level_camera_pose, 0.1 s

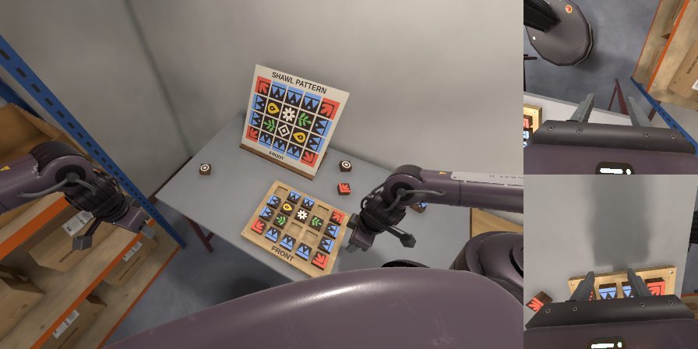R 284 650 220, 1 100 -1, -54 0 -84, 60. L -341 573 222, 0 100 0, -94 0 34, 60. Base. Camera 1517, 0 81 58, 100 0 0
R571662305501600499446500416060 L415643306500600500406500534060 B500500500

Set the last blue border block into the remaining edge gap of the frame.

R585663312501600500444500417060
